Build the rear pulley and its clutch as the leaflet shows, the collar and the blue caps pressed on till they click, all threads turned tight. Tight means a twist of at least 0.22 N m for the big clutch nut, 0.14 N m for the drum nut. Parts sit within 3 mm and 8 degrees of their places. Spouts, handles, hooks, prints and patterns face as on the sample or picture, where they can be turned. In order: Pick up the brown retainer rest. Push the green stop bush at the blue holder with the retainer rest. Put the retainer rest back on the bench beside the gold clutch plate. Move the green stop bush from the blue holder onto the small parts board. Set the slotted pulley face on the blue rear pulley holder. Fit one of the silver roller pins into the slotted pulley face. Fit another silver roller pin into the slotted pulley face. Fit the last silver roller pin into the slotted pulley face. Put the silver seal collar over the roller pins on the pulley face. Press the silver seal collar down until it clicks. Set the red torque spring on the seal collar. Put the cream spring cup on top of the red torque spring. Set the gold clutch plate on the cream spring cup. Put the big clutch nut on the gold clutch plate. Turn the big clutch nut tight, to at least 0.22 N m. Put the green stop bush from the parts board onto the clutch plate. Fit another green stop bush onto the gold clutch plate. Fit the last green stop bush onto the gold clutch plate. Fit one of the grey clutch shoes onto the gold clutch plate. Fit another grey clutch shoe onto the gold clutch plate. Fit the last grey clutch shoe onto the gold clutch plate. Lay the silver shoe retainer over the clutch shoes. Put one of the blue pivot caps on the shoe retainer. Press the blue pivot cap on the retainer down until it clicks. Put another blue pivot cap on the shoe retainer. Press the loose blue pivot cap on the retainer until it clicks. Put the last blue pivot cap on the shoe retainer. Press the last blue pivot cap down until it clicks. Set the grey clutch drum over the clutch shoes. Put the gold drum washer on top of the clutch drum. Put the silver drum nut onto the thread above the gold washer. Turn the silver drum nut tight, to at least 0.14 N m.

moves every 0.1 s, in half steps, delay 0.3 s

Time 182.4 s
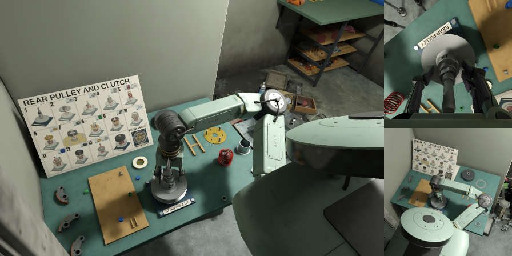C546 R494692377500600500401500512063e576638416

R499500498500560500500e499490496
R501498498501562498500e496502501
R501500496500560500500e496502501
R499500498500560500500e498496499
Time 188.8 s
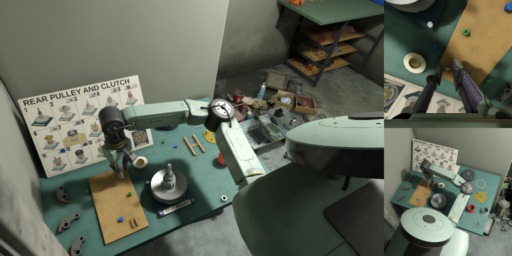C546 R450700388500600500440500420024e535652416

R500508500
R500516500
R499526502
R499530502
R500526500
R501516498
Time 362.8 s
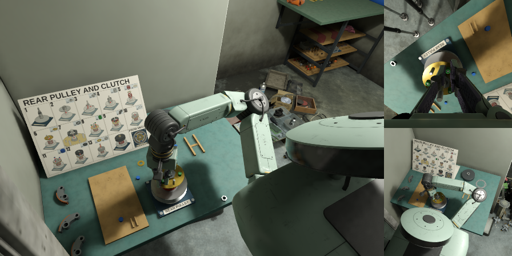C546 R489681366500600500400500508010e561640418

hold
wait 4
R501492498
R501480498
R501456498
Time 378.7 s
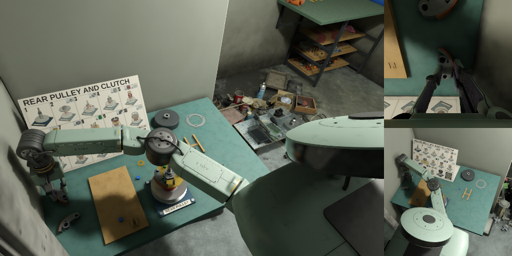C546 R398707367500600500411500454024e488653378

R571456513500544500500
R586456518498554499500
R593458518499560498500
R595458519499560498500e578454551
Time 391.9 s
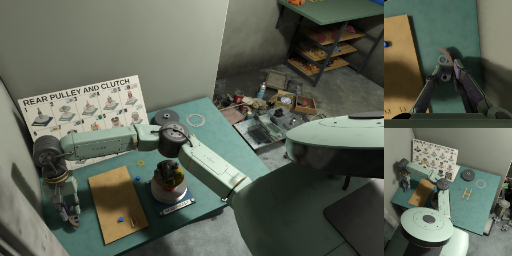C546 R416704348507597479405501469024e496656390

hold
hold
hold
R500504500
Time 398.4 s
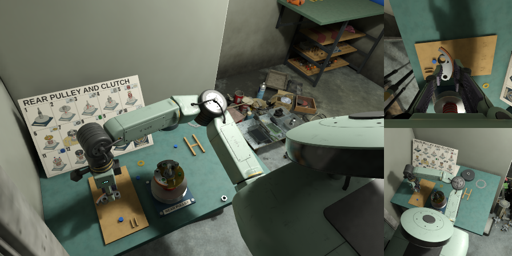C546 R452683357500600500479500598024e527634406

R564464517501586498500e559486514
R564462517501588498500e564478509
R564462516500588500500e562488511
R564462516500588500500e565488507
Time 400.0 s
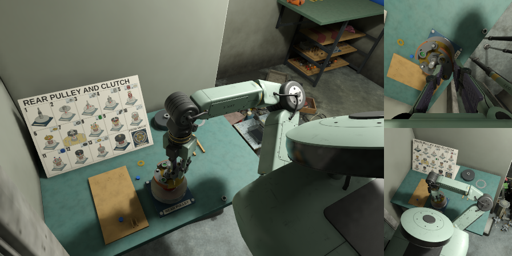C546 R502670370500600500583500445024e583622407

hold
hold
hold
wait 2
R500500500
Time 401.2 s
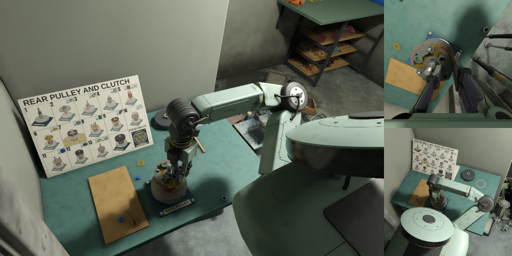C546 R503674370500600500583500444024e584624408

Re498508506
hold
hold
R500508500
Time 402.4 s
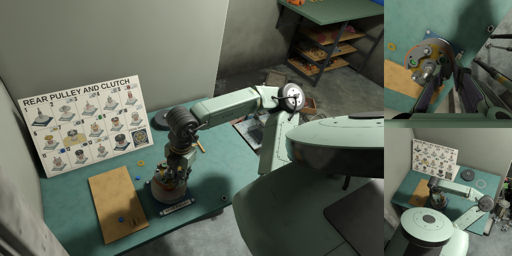C546 R503680370500600500583500444024e584626409

R500500500500500500505
hold
hold
hold
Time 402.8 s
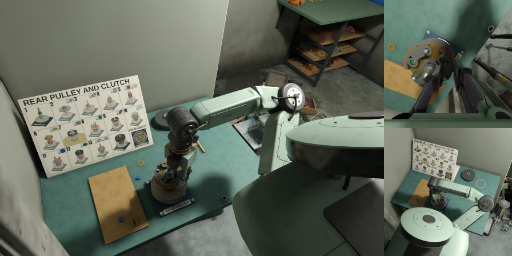C546 R503680370500600500583500444033e584626409

hold
hold
hold
hold
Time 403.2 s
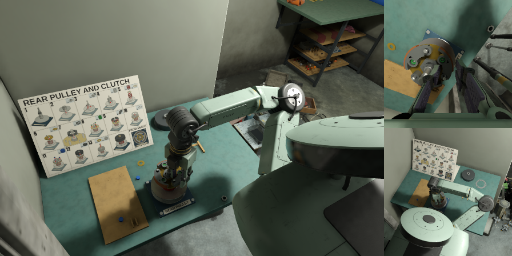C546 R503680370500600500583500444031e584626409

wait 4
R500486500
R500470500
R502450501
R503436505500498500500
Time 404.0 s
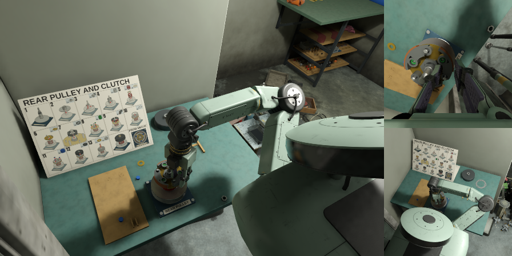C546 R503679370500600500583500444030e584625409

R504444522500492500500e504502499
R506466542500486500540e510520509
R511496568500480500540e519540519
R515520586500474500540e526558525
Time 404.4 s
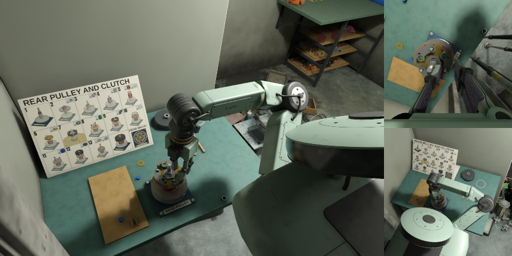C546 R503667372500600500585500447030e584623408

R517536595502470501540e528568523
R516542599502468501540e535548509
R516542599502468501540e536530498
R517538595502470499540e533516493
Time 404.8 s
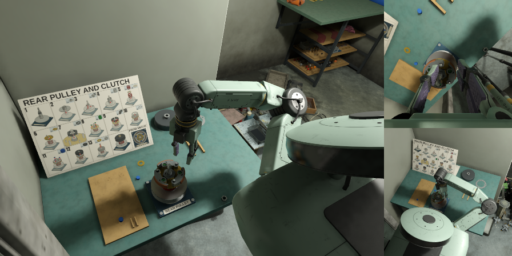C546 R506670389500600500593500463051e590635412

R516540597502470499533e527512494
R516540599502470501500e521520498
R516540597502470501500e518508495
R516542597502468501500e513510498
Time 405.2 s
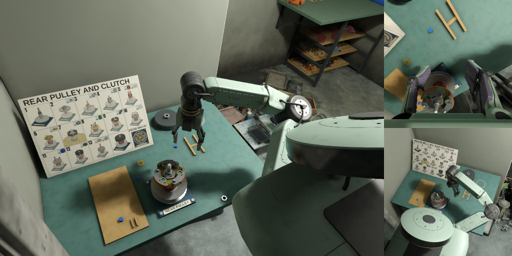C546 R510678411500600500599500486086e597640412

R516538597502470501500e504528507
R516540597502470501500e498536512
R516542599502468501500
R516540599502468501500
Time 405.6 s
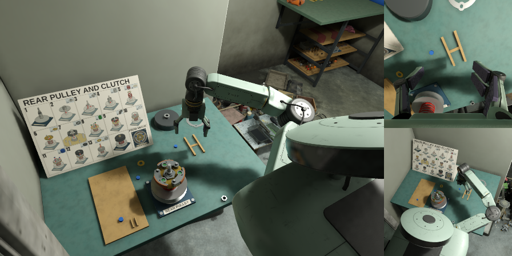C546 R513687432500600500600500509101e599645412

R515542601502470501500
R514540596504470501500
R515540595504470501500
R513536586502474499500
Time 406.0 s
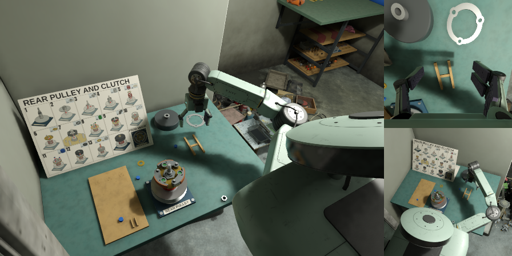C546 R517696454500600499595501533101e597652415

R509528567502480499500
R504516541504486501500
R502506520
R500502506
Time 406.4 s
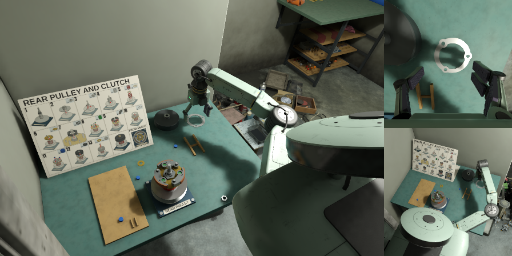C546 R520703472500600499586500550101e591656418

hold
hold
hold
hold
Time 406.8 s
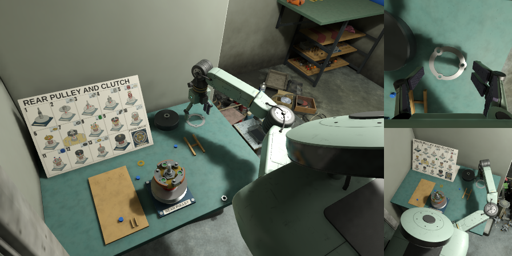C546 R520704475499600500585500553101e590657418

hold
R500508500
R500516500
R500526500498500499500
R501532498
R499526498
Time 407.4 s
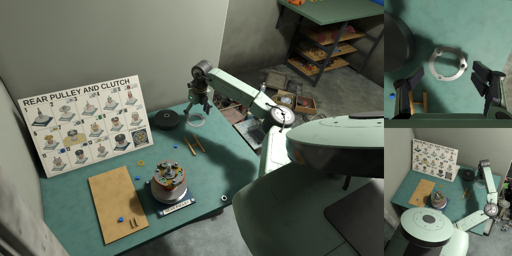C546 R520706475499600501585500553101e590658418

R500516500
R500510500
hold
hold
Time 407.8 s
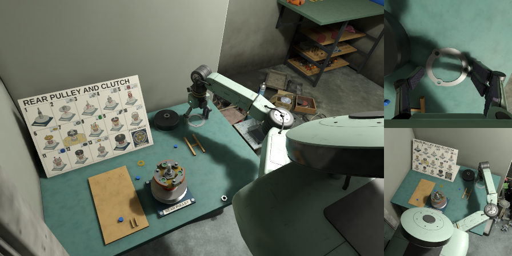C546 R520711474500600500585500553101e591660418

R500502500501500498492
hold
hold
hold
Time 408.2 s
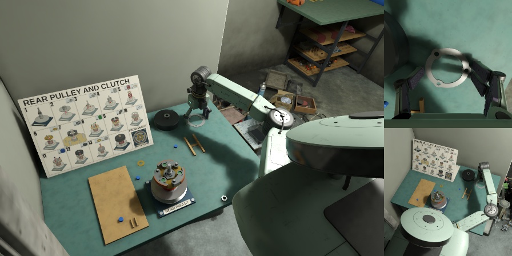C546 R520712474500600500585500553102e591660418

hold
R501506502500500500497
hold
R502506501500500500496
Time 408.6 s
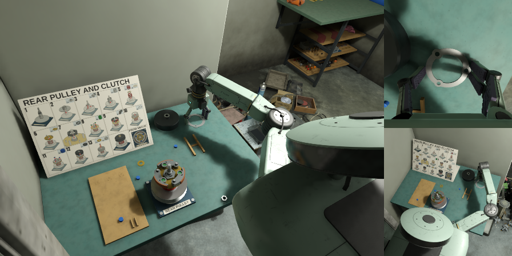C546 R520711474500600500585500553095e590660418

R502506501500500500508
hold
hold
hold
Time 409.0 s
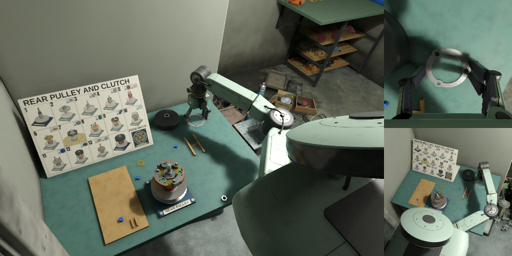C546 R520711474500600501585500553094e591660418

hold
R501496496
R499486489498498499500
R490468470500496500500
R485456447500494500500
R481452427500492500500
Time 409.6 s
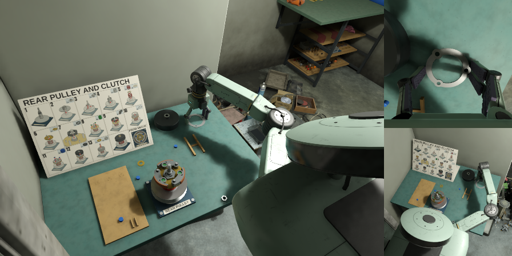C546 R520710473500600500585500553094e591660418

R478452414498488499500
R476450409498488499500e512464489
R476450407498488499500e511450485
R476452407498488499500e507452485
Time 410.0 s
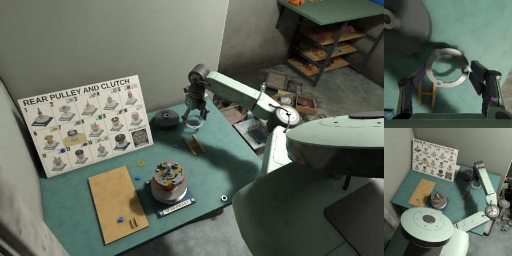C546 R516700458500600501581499559094e595654416

R476454407498490501500
R476452409498490501500
R476452409498488499500
R474452406498488499500
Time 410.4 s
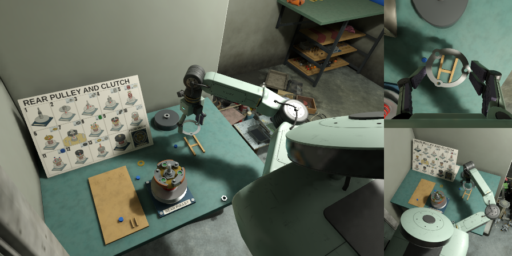C546 R511690438500600501576499565094e596645413

R474452406498488499500
R474450406498488499500
R474452406498488499500
R474454406498488501500e463482503
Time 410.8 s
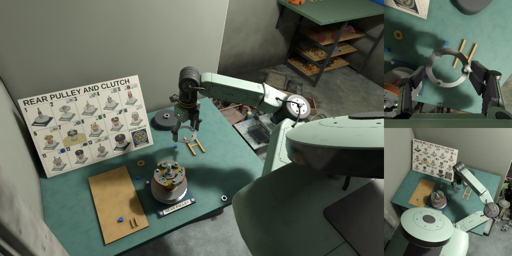C546 R505680418500600501570499572094e593637412

R474454406498488501500e456486505
R474462406498488499500
R473472404498488499500
R478492416498490499500
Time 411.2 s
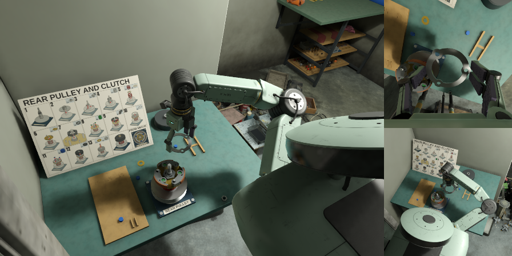C546 R500669397500600501563499578094e586632412

R481512431498490499500
R488536459
R493550481498498501500
R497542495
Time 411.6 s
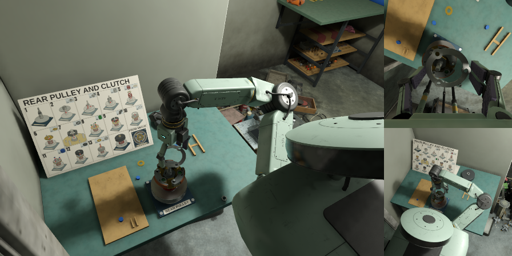C546 R495667379501600501556499583094e577626411

R501530498
R500514500
R500504500
hold
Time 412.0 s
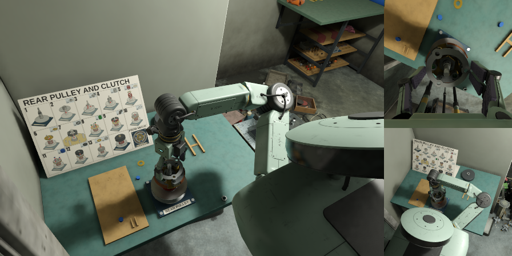C546 R494676376500600500555500583094e576629412

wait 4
R500502500
R500506500502498501500
R499510502
R498512499500498500500
R500512500
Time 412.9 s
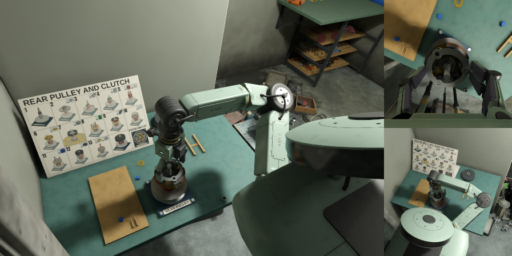C546 R494677376500600500555500584094e576629412

R500512500
R500508500
hold
hold
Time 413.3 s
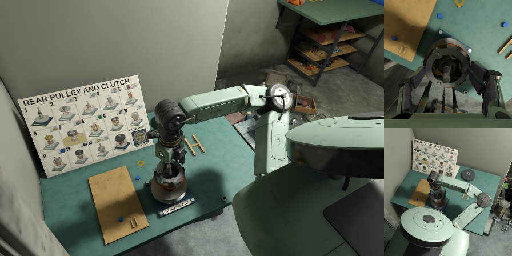C546 R494680376500600500554500584094e576630413

R500500500
hold
hold
R500500500500500500510
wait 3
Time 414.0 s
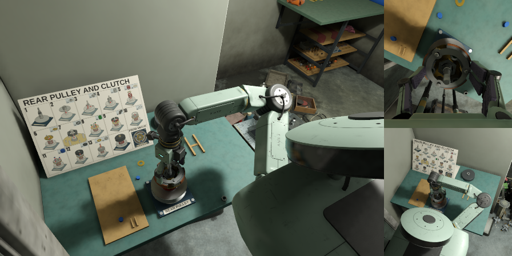C546 R494681376500600500554500584094e576630413

hold
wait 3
R500488500
R500472500
R498450499
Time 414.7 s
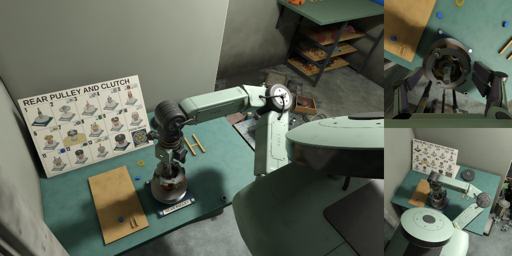C546 R494681376500600500554500584104e576630413

R493436502500496500460
R481444507500488500460
R467460513500478500460
R457488518500472500460
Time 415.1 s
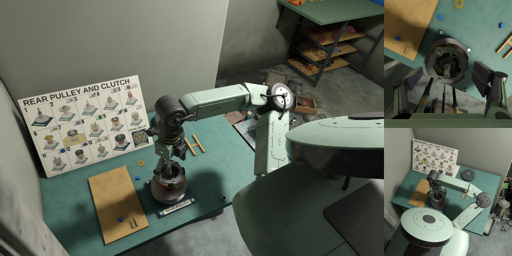C546 R494672376500600500554500584104e575627411

R450516520500468500460e447526517
R450536520500468500460
R452546519500470500460
R457552516502472501461
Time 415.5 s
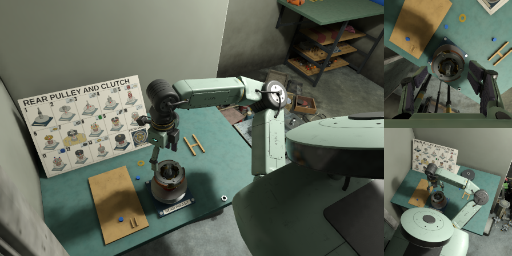C546 R486666379500600500538500592079e566628413

R460556515502474501500
R466560515500478500500
R469560513499480502500
R469560511501480502500
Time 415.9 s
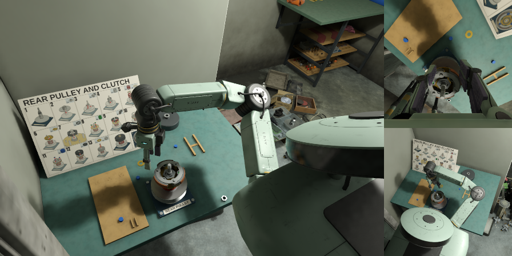C546 R476677383501600500516500599043e557636416

R469560511501480502500
R471558512499482502500
R474552511500484500500
R481540509500488500500
